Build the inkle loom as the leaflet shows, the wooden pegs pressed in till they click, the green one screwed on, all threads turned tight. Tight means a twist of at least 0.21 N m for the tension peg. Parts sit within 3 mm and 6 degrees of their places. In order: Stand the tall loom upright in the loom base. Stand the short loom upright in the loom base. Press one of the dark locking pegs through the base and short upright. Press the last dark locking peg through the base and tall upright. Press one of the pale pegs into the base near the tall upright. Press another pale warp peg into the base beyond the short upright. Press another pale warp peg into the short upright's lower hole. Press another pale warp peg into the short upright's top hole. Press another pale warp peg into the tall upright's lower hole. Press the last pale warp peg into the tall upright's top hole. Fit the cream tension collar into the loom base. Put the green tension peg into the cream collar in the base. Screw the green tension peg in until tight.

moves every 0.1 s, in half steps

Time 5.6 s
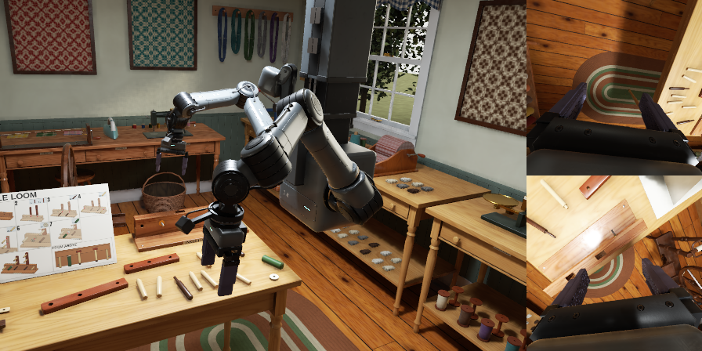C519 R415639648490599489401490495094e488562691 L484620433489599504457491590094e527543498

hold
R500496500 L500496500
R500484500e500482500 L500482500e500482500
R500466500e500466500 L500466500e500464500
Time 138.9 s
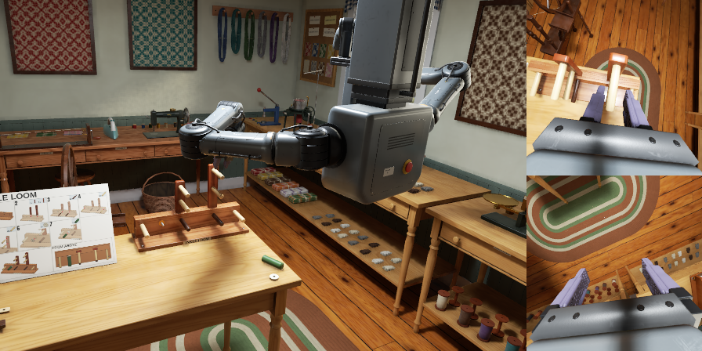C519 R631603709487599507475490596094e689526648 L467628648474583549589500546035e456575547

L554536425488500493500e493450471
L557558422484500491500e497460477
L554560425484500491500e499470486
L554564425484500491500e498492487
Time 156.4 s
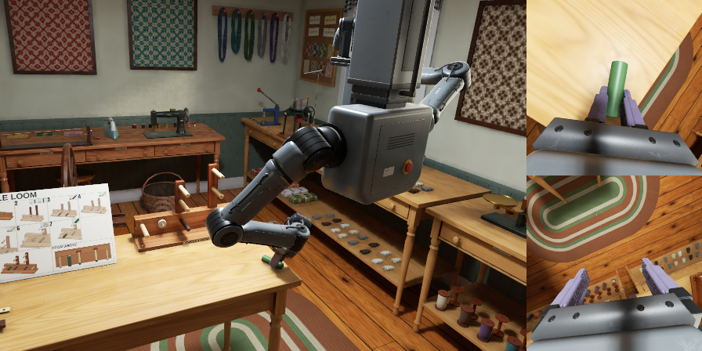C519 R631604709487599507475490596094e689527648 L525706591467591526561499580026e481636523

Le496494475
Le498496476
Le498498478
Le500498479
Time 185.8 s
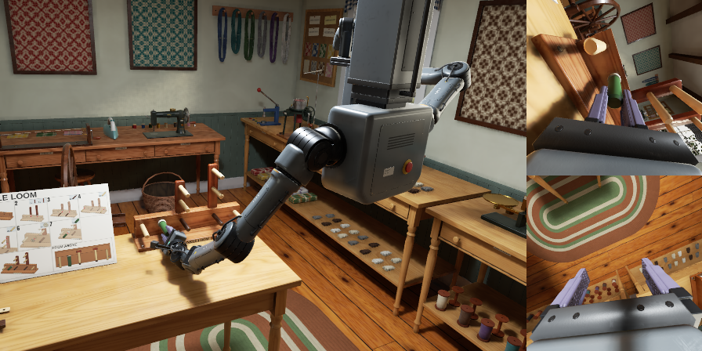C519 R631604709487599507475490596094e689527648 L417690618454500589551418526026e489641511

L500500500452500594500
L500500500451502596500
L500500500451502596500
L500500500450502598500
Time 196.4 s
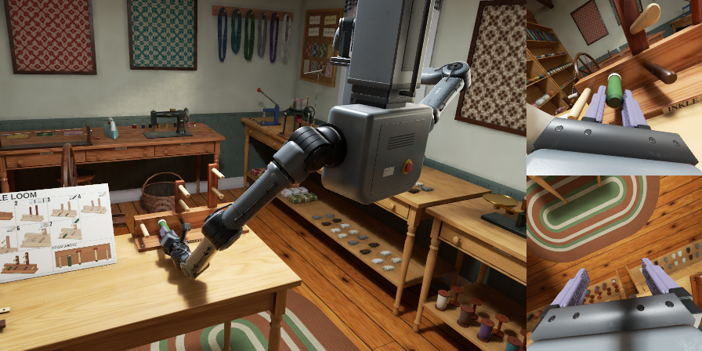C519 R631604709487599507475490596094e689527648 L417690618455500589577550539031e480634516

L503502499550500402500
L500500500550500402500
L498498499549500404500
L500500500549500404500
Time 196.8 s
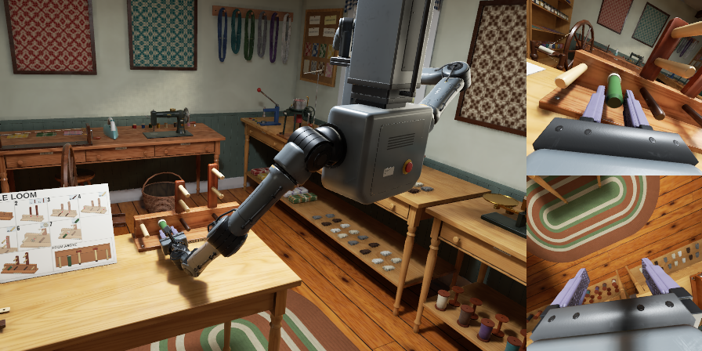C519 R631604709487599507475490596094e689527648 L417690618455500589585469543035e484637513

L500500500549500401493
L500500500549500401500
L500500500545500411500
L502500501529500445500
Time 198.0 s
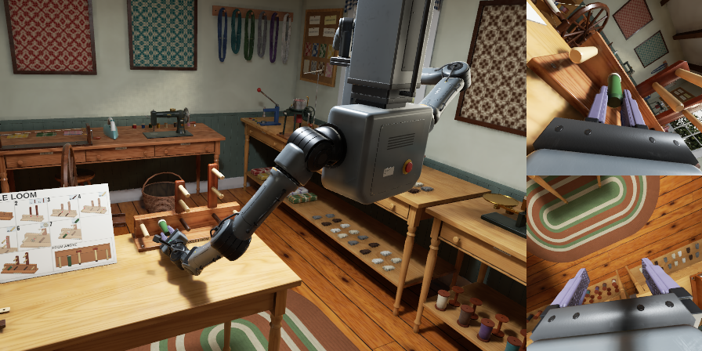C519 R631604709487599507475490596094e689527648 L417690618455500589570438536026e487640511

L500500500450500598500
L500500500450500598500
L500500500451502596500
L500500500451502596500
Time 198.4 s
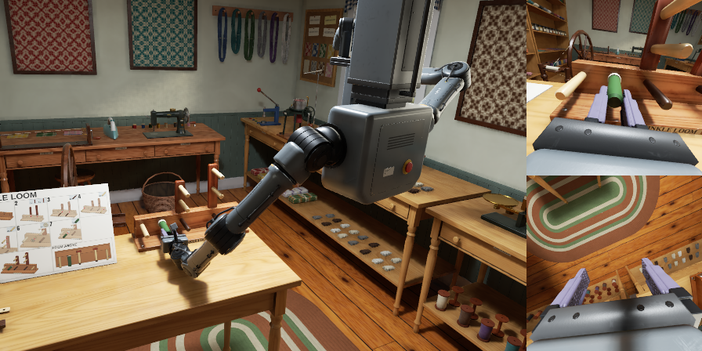C519 R631604709487599507475490596094e689527648 L417690618454500589588517545026e483636514

L500500500451502596510
L500500500450502598505
L500500500454500591500
L500500500471500555500
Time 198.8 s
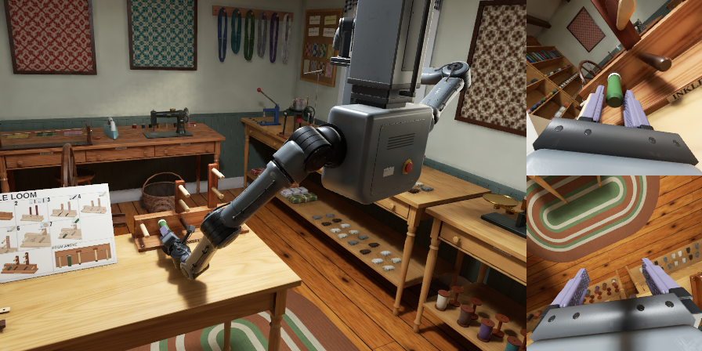C519 R631604709487599507475490596094e689527648 L417690618454500589553581527034e479634516

L500500500493500512500
L500500500520500461504
L502500501541500420500
L502500501548500406500
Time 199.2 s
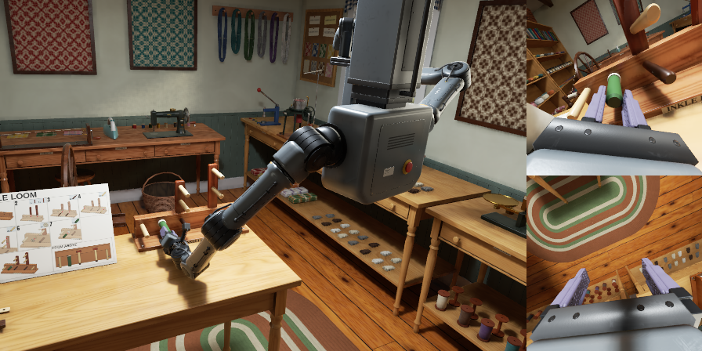C519 R631604709487599507475490596094e689527648 L417690618455501589577550539036e480634515

L500500500549500404500
L500500500550500402500
L500500500550500402500
L500500500549500404500
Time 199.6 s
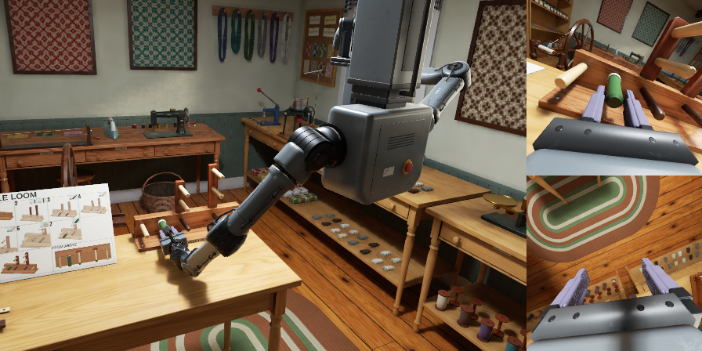C519 R631604709487599507475490596094e689527648 L417690618455500589585469543035e484637513

L500500500549498404493
L502500501549498404500
L500500500545500411500
L500500500529500445500
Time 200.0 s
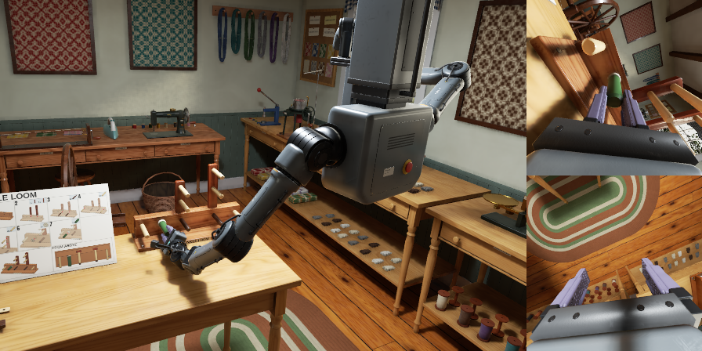C519 R631604709487599507475490596094e689527648 L417690618455500589542412521028e489641511

L498500499509500480493
L500500500
hold
hold
L500500500496500507493
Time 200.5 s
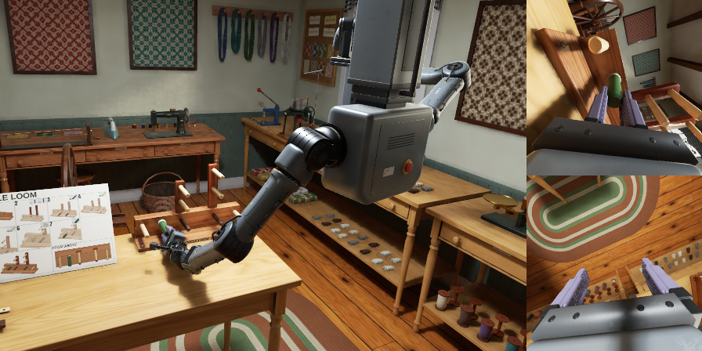C519 R631604709487599507475490596094e689527648 L417690618455500589539410520027e489641511

L500500500479500541504
L500500500460500579500
L500500500452500594500
L500500500450500598500
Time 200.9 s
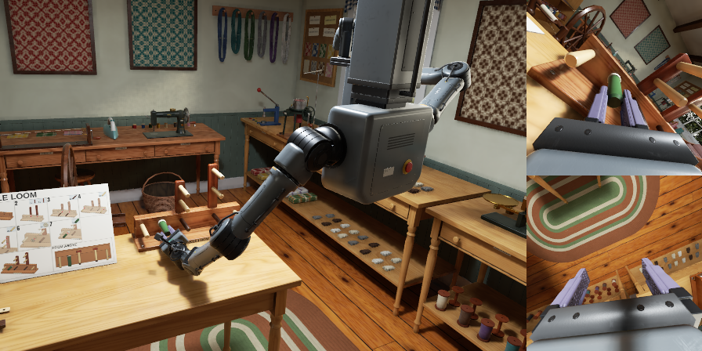C519 R631604709487599507475490596094e689527648 L417690618454500589575447539027e486639512

L500500500450502598500
L500500500450502598500
L500500500451502596500
L500500500451502596510
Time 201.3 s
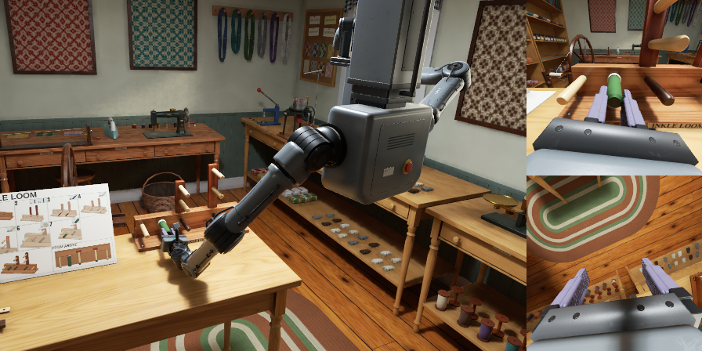C519 R631604709487599507475490596094e689527648 L417690618454500589586527544027e482636514

L500500500451502596505
L500500500454500591500
L502500501471500555500
L500500500490502517500
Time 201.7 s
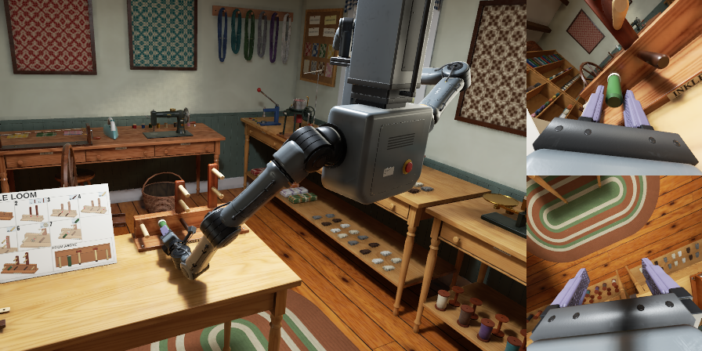C519 R631604709487599507475490596094e689527648 L417690618454500589551582526037e479633517

hold
L500500500500500500503
hold
hold
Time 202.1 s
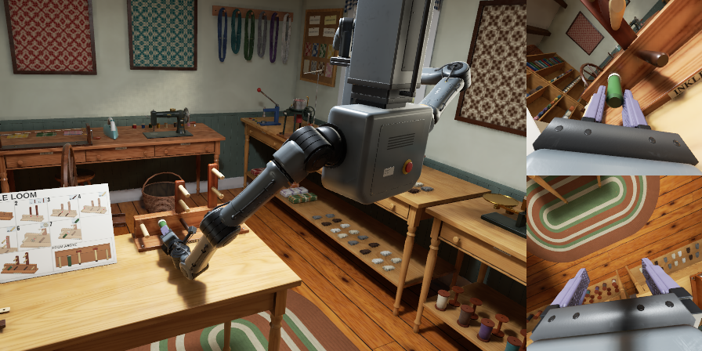C519 R631604709487599507475490596094e689527648 L417690618455500589550583525032e479633517

hold
hold
hold
hold
L500502500521500459500
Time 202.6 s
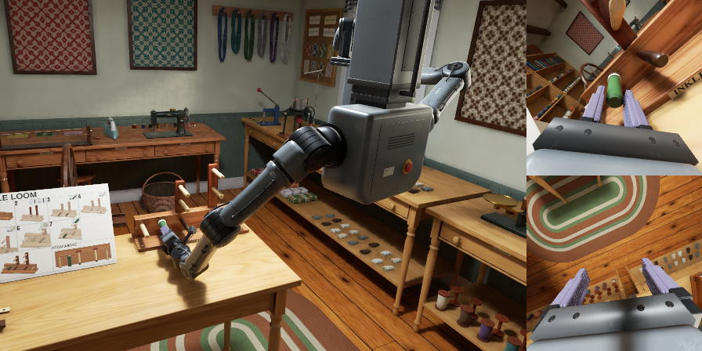C519 R631604709487599507475490596094e689527648 L417690618455500589550583525035e479633517

L500502500542500418500
L502500501549500404500
L500498500550500402500
L500500500550500402500
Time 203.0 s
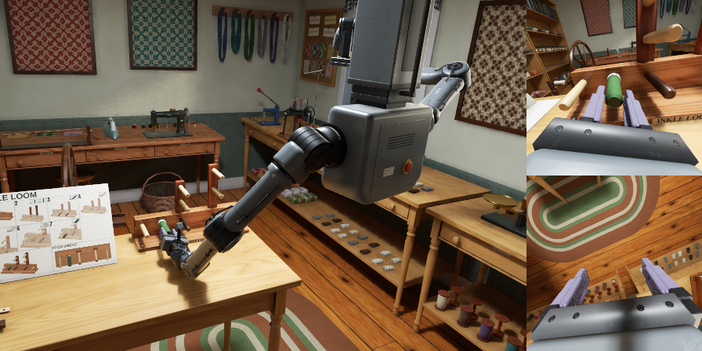C519 R631604709487599507475490596094e689527648 L417690618455500589587521544035e482636514

L500500500549498404500
L502500501548500403500
L500500500549500401493
L498500499549500404500
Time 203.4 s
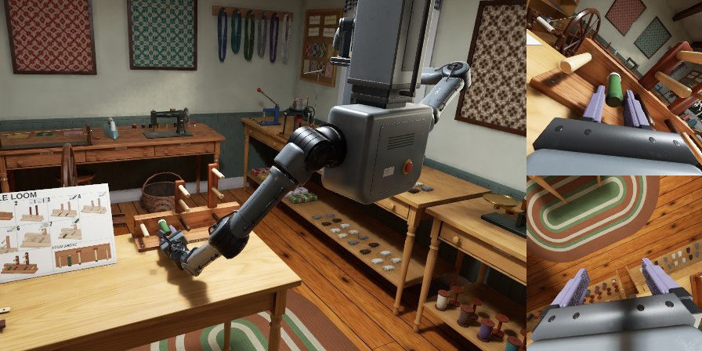C519 R631604709487599507475490596094e689527648 L417690618455500589572441537035e486639512

L500500500545498411500
L500500500529500445500
L498500499511500481493
hold
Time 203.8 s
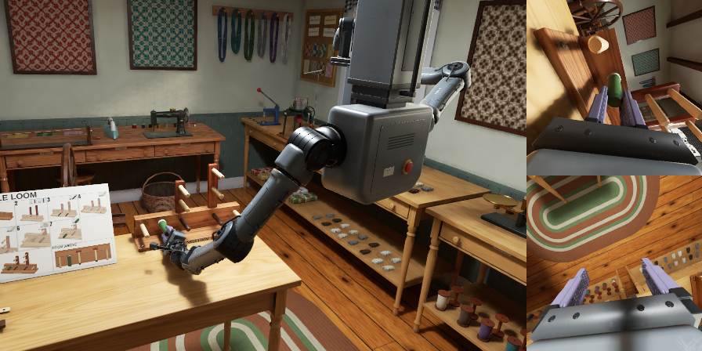C519 R631604709487599507475490596094e689527648 L417690618455500589539410519027e489641511

hold
L500500500499500502493
L500500500496500507500
L500500500479500541500
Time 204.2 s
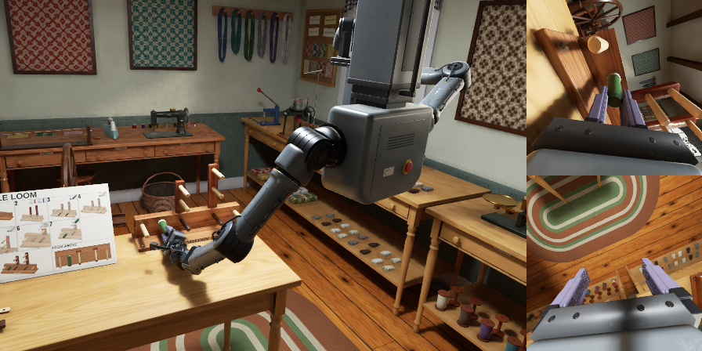C519 R631604709487599507475490596094e689527648 L417690618455500589541411520026e489641511

L500500500459500578500
L500500500452500594500
L500500500450500598500
L500500500450500598500
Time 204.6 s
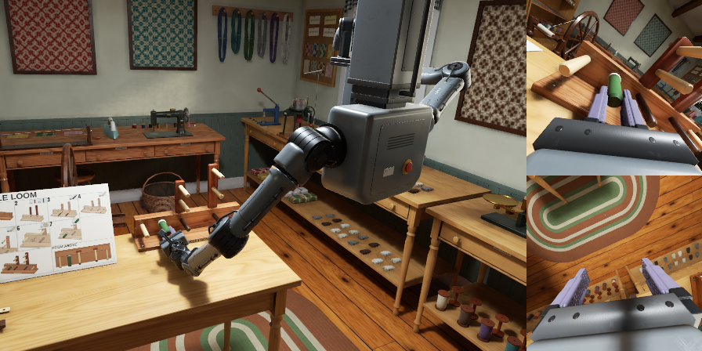C519 R631604709487599507475490596094e689527648 L417690618455500589584466543026e485638512

L500500500451502596500
L500500500451502596500
L500500500451502596510
L500500500450502598505
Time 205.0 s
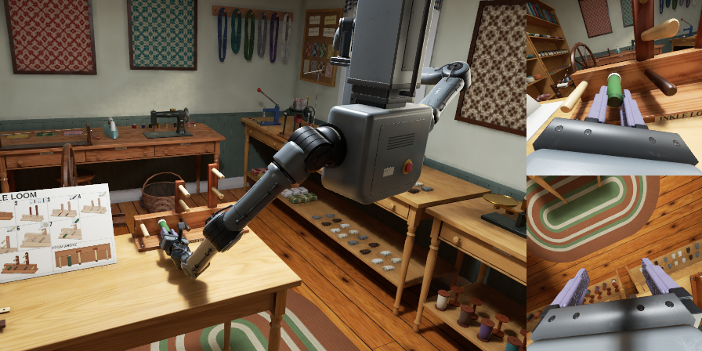C519 R631604709487599507475490596094e689527648 L417690618454500589579546540026e481635515

L500500500454502591509
L500500500471502555500
L502500501494500510500
L502500501520500461500
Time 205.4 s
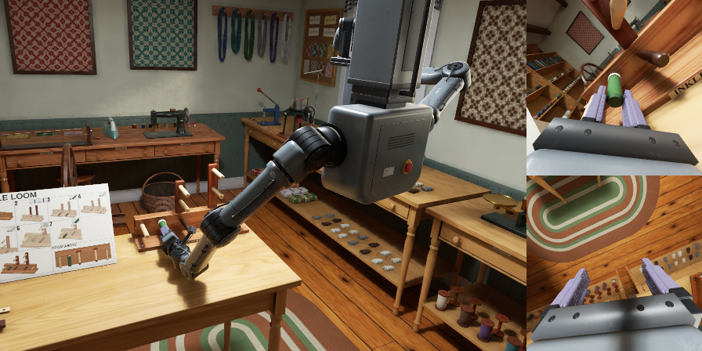C519 R631604709487599507475490596094e689527648 L417690618455500589552581526032e479633517

L502502501540500421500
L500500500548500406500
L500500500550500402500
L500500500550500402500
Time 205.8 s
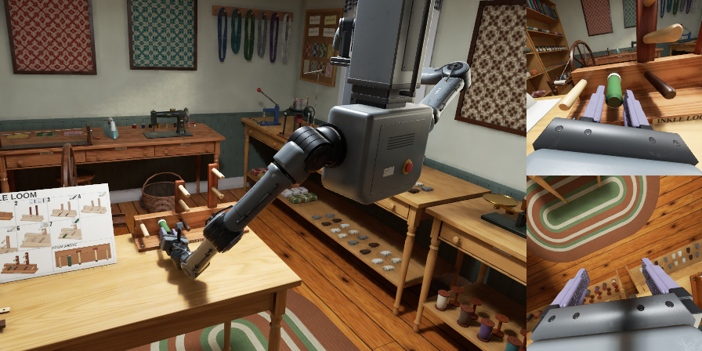C519 R631604709487599507475490596094e689527648 L417690618455500589587521544035e482636514

L500500500549500404500
L500500500549500404500
L500500500550500402493
L501500498548500403500
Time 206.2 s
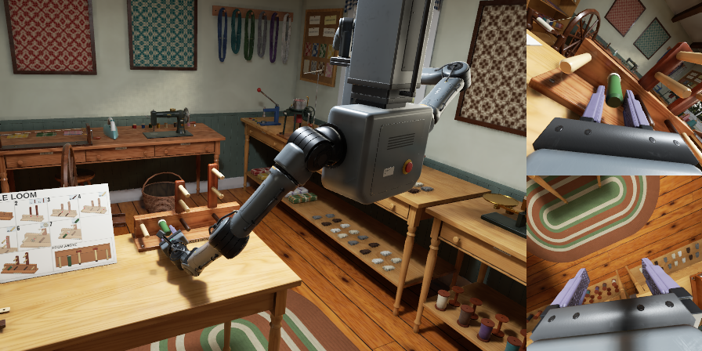C519 R631604709487599507475490596094e689527648 L417690618455500589572441536035e486639512

L500500500544500410500
L500498500529498445500
L500500500511498481493
L500500500
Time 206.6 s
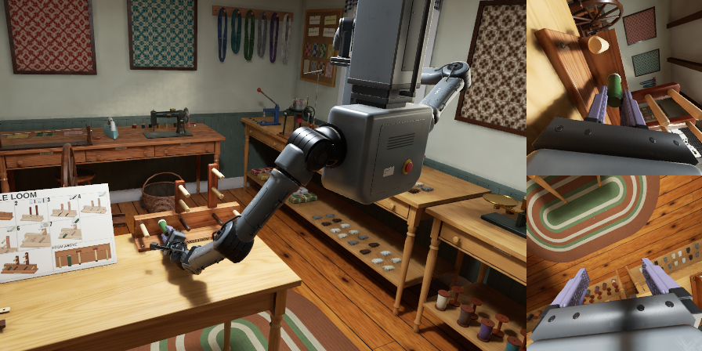C519 R631604709487599507475490596094e689527648 L417690618455500589539410520027e489641511

hold
hold
L500500500496500507493
L500500500479500541504
L500500500459502578500
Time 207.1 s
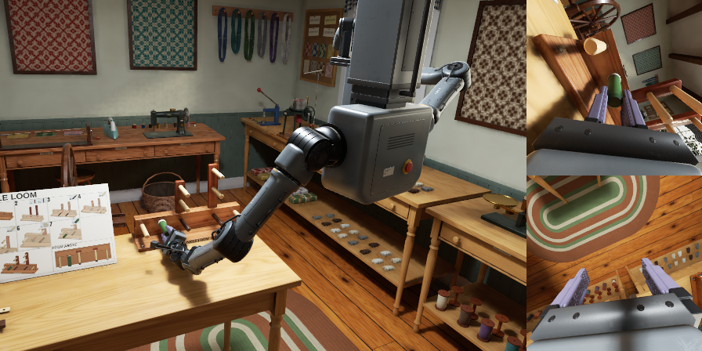C519 R631604709487599507475490596094e689527648 L417690618454500589550418526027e488640511

L500500500452502594500
L500500500450500598500
L500500500450500598500
L500500500450502598500
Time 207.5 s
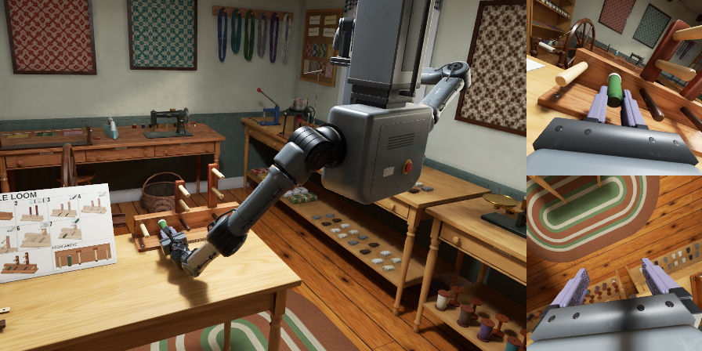C519 R631604709487599507475490596094e689527648 L417690618454500589588486545027e484637513

L500500500451502596500
L500500500451502596510
L500500500451502596505
L500500500454502591500
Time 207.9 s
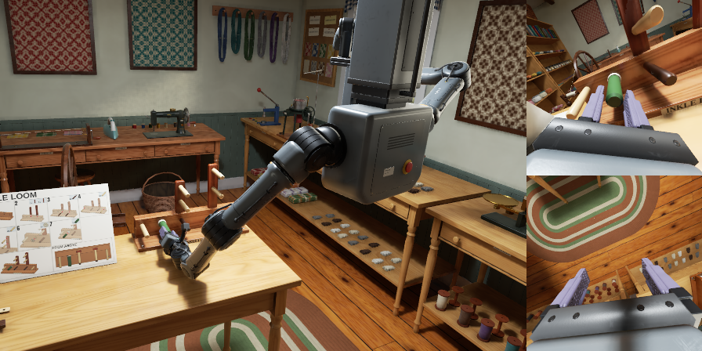C519 R631604709487599507475490596094e689527648 L417690618455500589569564535037e480634516

L500500500471500555500
L500500500493500512500
L502500501520500461500
L500500500540500421503
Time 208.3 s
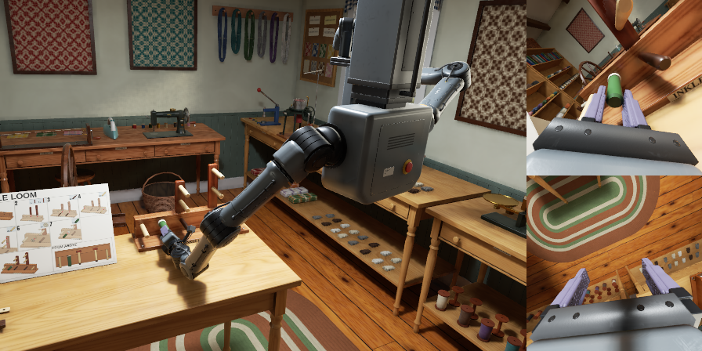C519 R631604709487599507475490596094e689527648 L417690618455500589561573531032e479633516

L502502501548500406500
L500500500550500402500
L500500500550500402500
L500500500549498404500
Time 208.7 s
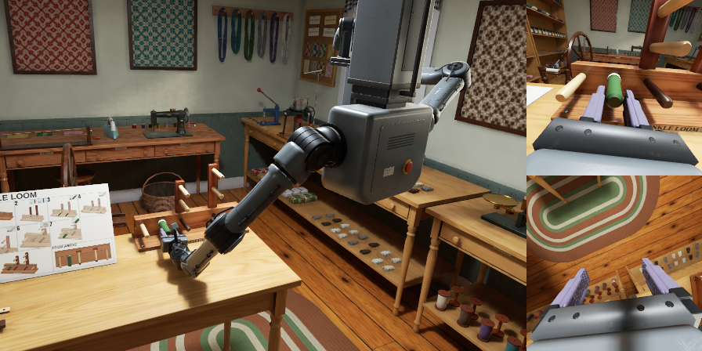C519 R631604709487599507475490596094e689527648 L417690618455500589589500545035e483636514

L502500501549498404500
L500500500549500404493
L498500499550500402500
L500500500546500409500
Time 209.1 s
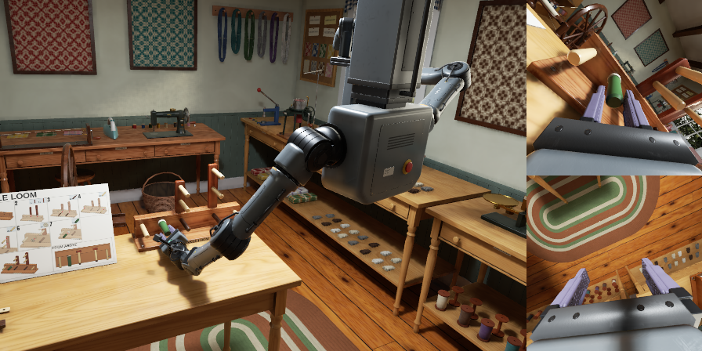C519 R631604709487599507475490596094e689527648 L416690618455500589560426530035e487640512

L502500501529500445500
L500500500508500482500
L498498499501500498493
hold
